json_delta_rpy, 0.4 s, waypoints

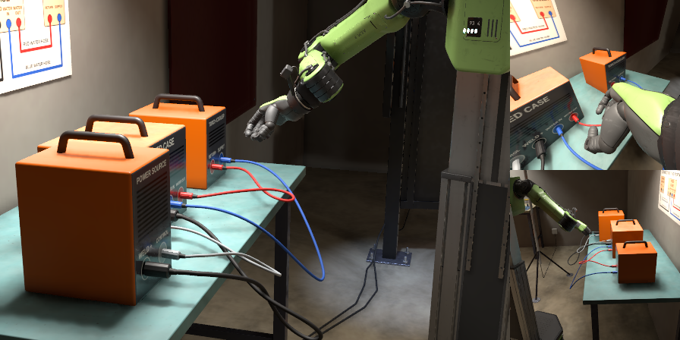R 301 -463 202, 56 -36 -75, -60 -80 -7, 15, tips 17 25 106, 17 68 108, 7 44 74, -10 40 66. Base. Camera 1653 497 588, -79 -55 -27, -57 82 1

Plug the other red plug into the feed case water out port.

{"done": true}
